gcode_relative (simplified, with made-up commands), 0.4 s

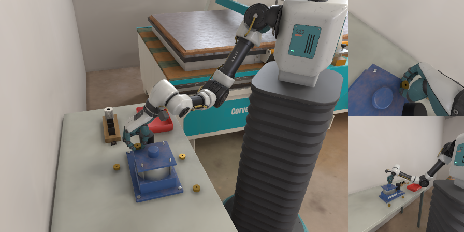R 514 -417 140, 0 0 -100, 67 -75 0, 16, tips 17 31 124, 24 61 125, 5 63 125, -10 41 61, -21 39 55. Base. Camera 1114 103 754, -72 -44 -53, -52 86 -1

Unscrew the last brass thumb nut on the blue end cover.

G91 G1 X-0.9 Y-0.5 Z0.4 A0.0 B-0.2 C45.8 S1.2
M100 (thumb) -2.9 -2.2 1.6
M100 (index) 0.1 2.2 1.0
M100 (middle) 0.3 1.4 0.5
M100 (ring) 0.1 0.9 -2.3
M100 (little) 0.1 1.1 -2.7
